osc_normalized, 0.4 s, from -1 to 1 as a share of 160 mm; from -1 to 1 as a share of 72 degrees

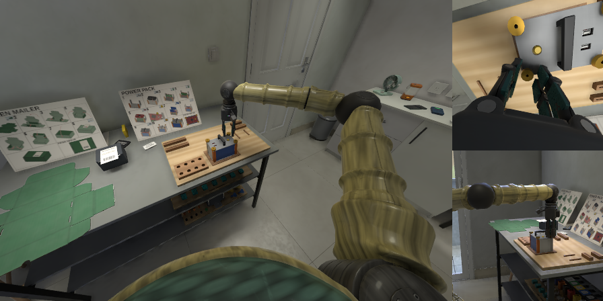R 798 -233 125, 0 1 -100, 28 96 1, 32. Camera 131 -24 618, 71 -21 -67, -28 -96 0

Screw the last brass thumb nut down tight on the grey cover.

[-0.003, 0.000, -0.001, 0.003, -0.002, 0.572, 0.42]
